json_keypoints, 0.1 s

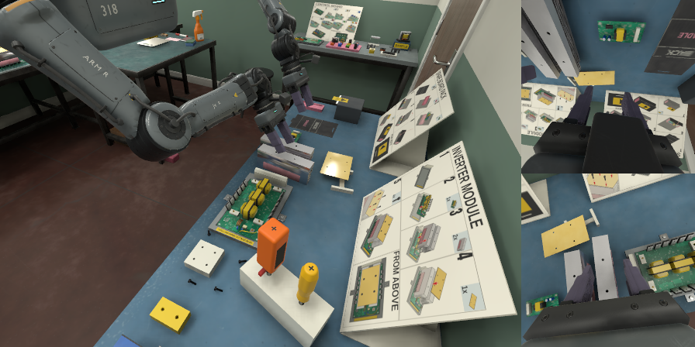R 387 183 126, 60 -7 -80, -10 -99 1, 54. L 386 391 168, 53 -10 -84, 17 99 -2, 54. Base. Camera 579 -473 584, -29 70 -65, 91 41 4
{"right": {"points": [315.9, 191.4, 221.5, 391.2, 220.2, 125.3, 383.6, 146.7, 125.7]}, "left": {"points": [322.9, 403.2, 269.2, 392.4, 427.4, 167.5, 380.0, 354.1, 168.7]}, "base": [0.0, 0.0, 0.000]}

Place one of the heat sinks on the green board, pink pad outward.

{"right": {"points": [316.4, 202.6, 207.4, 392.3, 231.3, 111.6, 384.4, 157.8, 111.8]}, "left": {"points": [321.9, 421.8, 271.1, 394.3, 444.3, 170.9, 378.8, 371.5, 171.0]}, "base": [0.1, 0.1, 0.000]}
